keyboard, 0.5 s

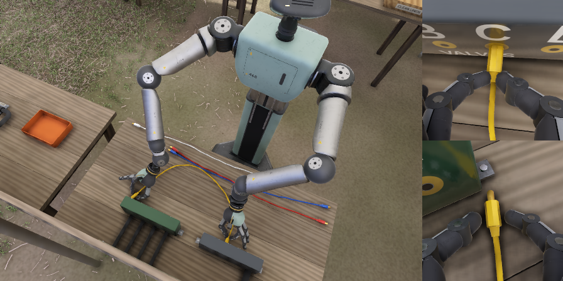R -281 1291 446, -53 70 -48, -70 -3 72, 23, tips 0 -21 144, 23 102 129, 0 20 146, -23 102 129. L 155 1251 249, -12 79 -60, -91 15 38, 1, tips 0 11 143, 23 -79 144, 0 -8 146, -23 -79 145. Base. Camera 2148, 5 86 50, 100 -6 0

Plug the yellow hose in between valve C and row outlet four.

R> f3 x12 thumb 0 7 0 middle 0 -9 0 L> x1
